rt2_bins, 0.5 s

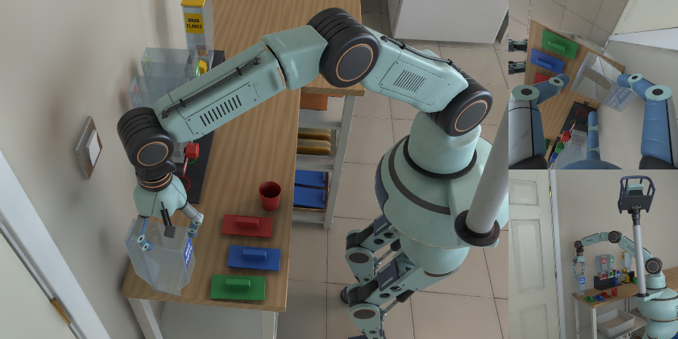R 546 322 1061, 0 0 -100, 100 -9 0, 80, tips 0 -48 147, 41 24 146, -42 24 146. Base. Camera 317 843 1878, 7 -64 -76, -99 -10 -1

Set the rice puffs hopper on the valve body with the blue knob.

0 128 128 119 128 128 128 111 128 128 128 128 128 128 128 128 128 128 128 128
